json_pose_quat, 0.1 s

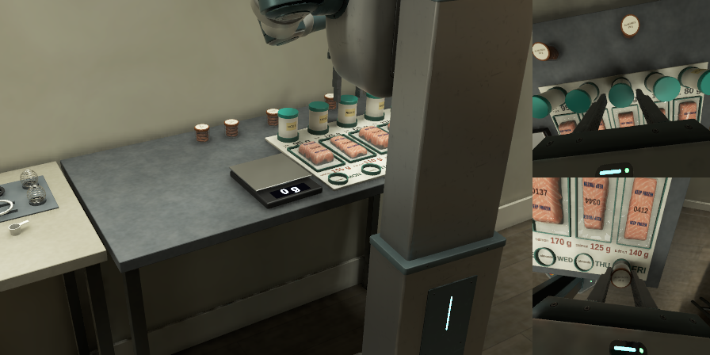R 327 -432 72, 0 0 -100, 9 -100 0, 42. L 599 -219 104, 0 0 -100, 9 -100 0, 69. Base. Camera -921 709 761, 81 -35 -47, -40 -92 -1
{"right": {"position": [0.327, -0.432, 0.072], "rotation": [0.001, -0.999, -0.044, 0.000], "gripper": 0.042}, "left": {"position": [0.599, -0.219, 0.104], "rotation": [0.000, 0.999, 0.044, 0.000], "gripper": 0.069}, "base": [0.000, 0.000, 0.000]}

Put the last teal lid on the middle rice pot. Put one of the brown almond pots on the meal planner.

{"right": {"gripper": 0.034}, "left": {"position": [0.599, -0.219, 0.111], "rotation": [0.000, 0.999, 0.044, -0.001]}}
